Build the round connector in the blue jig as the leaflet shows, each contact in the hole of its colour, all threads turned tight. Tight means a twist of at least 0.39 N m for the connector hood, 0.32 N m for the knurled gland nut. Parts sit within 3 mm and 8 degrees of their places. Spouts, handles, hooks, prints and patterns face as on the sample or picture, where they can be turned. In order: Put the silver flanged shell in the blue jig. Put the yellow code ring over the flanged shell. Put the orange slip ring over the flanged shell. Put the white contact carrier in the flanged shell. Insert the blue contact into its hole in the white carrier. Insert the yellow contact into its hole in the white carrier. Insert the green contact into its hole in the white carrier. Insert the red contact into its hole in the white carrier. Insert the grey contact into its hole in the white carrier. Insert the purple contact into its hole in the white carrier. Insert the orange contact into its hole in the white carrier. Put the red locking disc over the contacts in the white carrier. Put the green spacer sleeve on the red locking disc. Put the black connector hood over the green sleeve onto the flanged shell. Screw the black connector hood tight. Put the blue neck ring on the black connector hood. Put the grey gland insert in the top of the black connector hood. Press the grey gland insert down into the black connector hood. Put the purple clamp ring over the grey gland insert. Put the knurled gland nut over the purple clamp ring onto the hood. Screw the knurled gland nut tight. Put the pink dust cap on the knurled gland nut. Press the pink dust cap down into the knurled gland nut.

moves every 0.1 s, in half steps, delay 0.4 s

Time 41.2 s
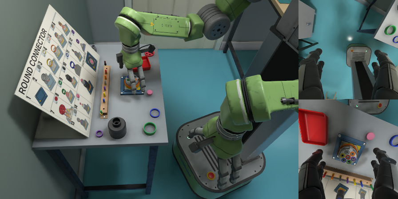C554 R495674405500600500540500408126t518428647i518572647m482572647r482427647e567625429 L551644313500600500460500592126t518574647i518426647m482426647r482574647e619603343

R491486489500518500500i500488500m500489500r500511500
R485486481500524500500t500509500i500489500m500489500r500511500
R481488473500526500500t500506500i500489500m500490500r500510500
R474488464499530502500i500489500m500489500r500511500
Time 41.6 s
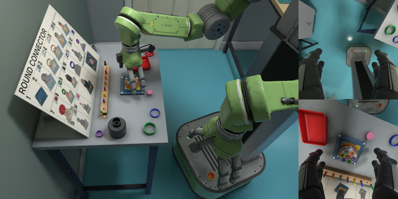C554 R495673405500600500539500408126t518430647i518572647m482572647r482428647e566625429 L551644313500600500460500592126t518574647i518426647m482426647r482574647e619603343

R466492457497534501500t500504500i500489500m500489500r500511500
R461496452498534499500t500505500i500489500m500490500r500511500
R462498450500534500500t500507500i500489496m500489497r500511497
R462500450499536502500t500508500i500488492m500489493r500511493
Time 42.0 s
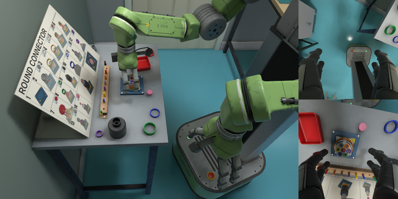C554 R491671400500600501521501402099t518442647i518557647m482558647r482442647e562624427 L551644313500600500460500592126t518574647i518426647m482426647r482574647e619603343

R463502452499536502500t500508500i500488486m500488488r500512487
R469508458499534502500t500508496i500489487m500488486r500512486
R475512467499534502500t500509493i500490491m500489490r500510490
R481514475497532501500t500509490i500490497m500490495r500510496
